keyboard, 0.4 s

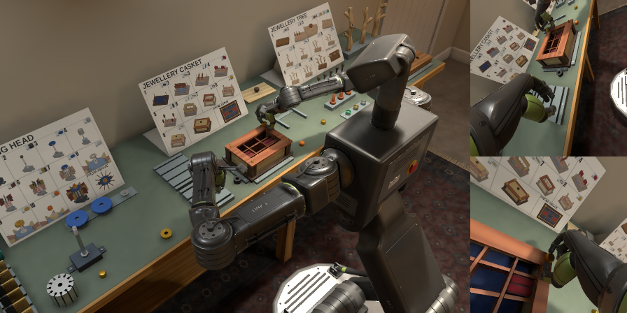R 104 1044 1345, -5 100 3, -55 -5 83, 13, tips 18 28 107, 18 65 108, 6 45 63, -10 42 56, -22 42 51. L -62 1000 972, 1 100 0, -13 0 -99, 13, tips 15 -33 124, 23 -61 125, 6 -61 126, -9 -40 66, -21 -39 59. Base. Camera 1125, -1 67 75, 100 1 0

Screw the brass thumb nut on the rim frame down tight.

R> r1 w1 i2 q41 l2 z2 thumb -1 1 -1 index 0 2 0 middle 0 -2 8 ring 1 -1 6 little -1 0 3
